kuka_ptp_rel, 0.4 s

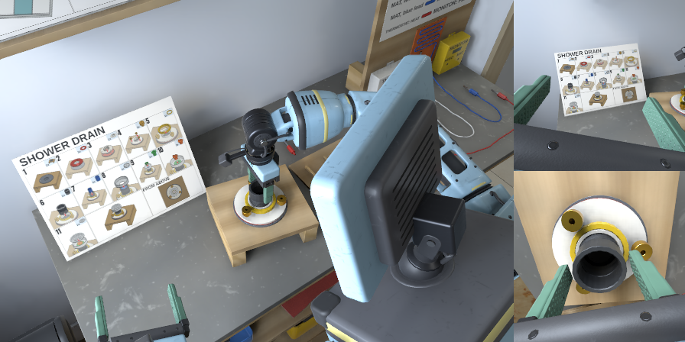R joints 136 13 -103 76 -71 86 -16, 561 -44 992, 0 0 -100, 97 -24 0, 69. L joints 35 47 47 143 -101 71 -7, 414 373 1180, 93 -36 -7, -36 -88 -29, 110. Torso joints 388. Base. Camera 18 448 1910, 49 -43 -76, -67 -74 -1

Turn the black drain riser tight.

R: PTP_REL {A1 -3.00, A2 0.66, A3 4.81, A4 0.27, A5 -4.04, A6 2.94, A7 -46.54}
L: PTP_REL {A1 -0.02, A2 -0.03, A3 0.07, A4 -0.01, A5 0.05, A6 0.02, A7 -0.04}
